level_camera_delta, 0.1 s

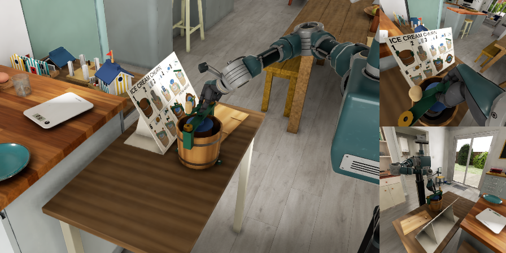R 51 668 1100, -40 91 -5, -8 1 100, 11, tips 16 27 124, 16 63 125, 6 45 62, -10 43 56, -22 42 51. Base. Camera 890, 1 56 83, 100 -2 0

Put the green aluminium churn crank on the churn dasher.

R500505499500500500489t502515496i502486495m500500500r500500500l500500500 B500500500
